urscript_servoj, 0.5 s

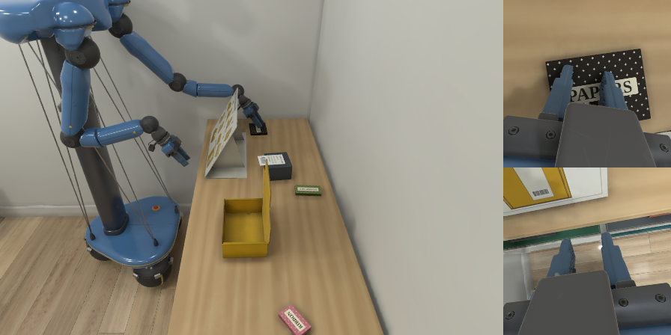R joints -5 -27 131 -3 -69 5, 390 -201 74, 57 0 -82, 1 -100 0, 35. L joints 5 33 52 15 -52 -26, 746 232 30, 56 -15 -81, -26 -97 0, 35. Torso joints 693. Base. Camera 657 -1421 903, 2 81 -58, 100 -2 0
servoj([-0.0835, -0.4795, 2.2883, -0.0486, -1.2001, 0.0808]) # right
rq_move(161) # right
servoj([0.0921, 0.5782, 0.9107, 0.2559, -0.9122, -0.4476]) # left
rq_move(160) # left
set_torso([0.693])
set_base([0.000, 0.000, 0.0000])

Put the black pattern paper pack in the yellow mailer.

servoj([-0.0855, -0.4762, 2.2871, -0.0502, -1.2034, 0.0827]) # right
servoj([0.1850, 0.5971, 0.8677, 0.3144, -0.9216, -0.5637]) # left
rq_move(161) # left
set_base([0.000, 0.000, 0.0005])
